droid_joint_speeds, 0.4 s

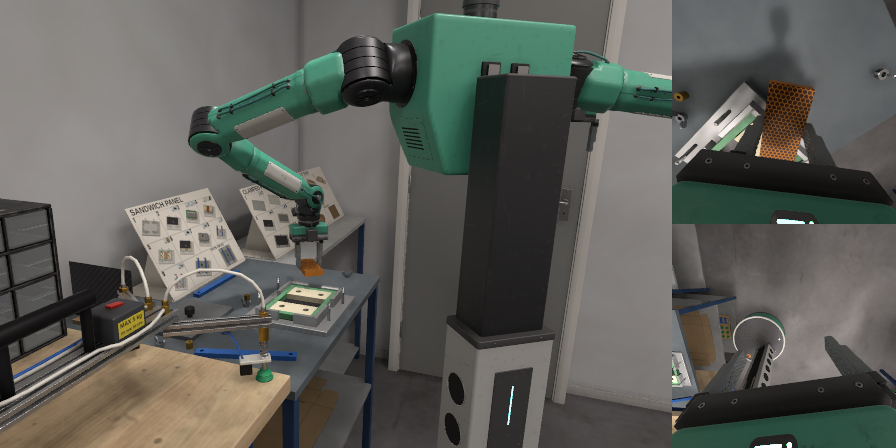R joints 110 111 -97 137 -86 103 -133, 284 -488 462, 0 0 -100, -35 -94 0, 110. L joints 60 51 -104 104 -120 60 66, 454 272 96, -1 -1 -100, 5 -100 1, 54. Torso joints 920. Base. Camera -882 582 550, 93 -28 -24, -28 -96 2

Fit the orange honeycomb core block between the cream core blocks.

[0.00, 0.00, 0.00, 0.00, 0.00, 0.00, 0.00, 0.00, -0.37, 0.38, 0.08, 0.39, -0.42, -0.06, 1.52, 0.59, 0.001, 0.000, 0.000, 0.000]
